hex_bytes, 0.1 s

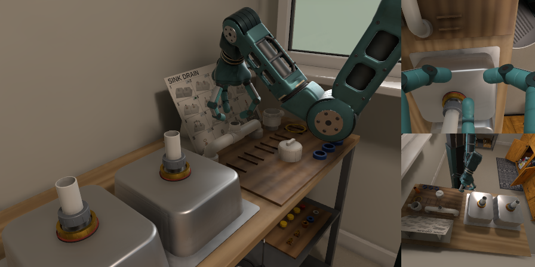R 67 314 770, -1 100 0, 21 0 -98, 48, tips 0 -34 142, 27 16 141, -27 16 141. Base. Camera 553, -2 43 90, 100 4 0

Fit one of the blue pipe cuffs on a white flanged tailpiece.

90F7B38587F37F4841A1C800800800800800800800800800800800800
